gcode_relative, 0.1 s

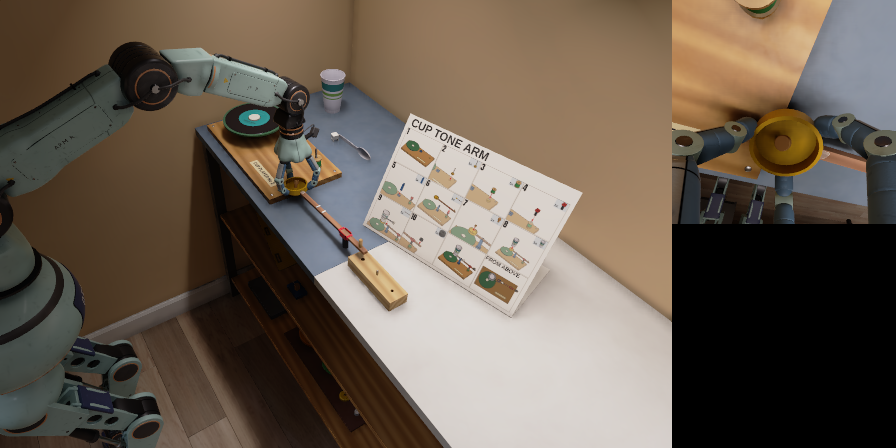R 637 26 865, -1 -7 -100, -16 -98 7, 56, tips 0 -34 146, 33 19 146, -32 18 146. Base. Camera 133 -907 1716, 41 60 -69, 84 -54 3

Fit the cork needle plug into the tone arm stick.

G91 G1 X0.0 Y0.0 Z1.2 A0.0 B0.0 C0.0 S41.6
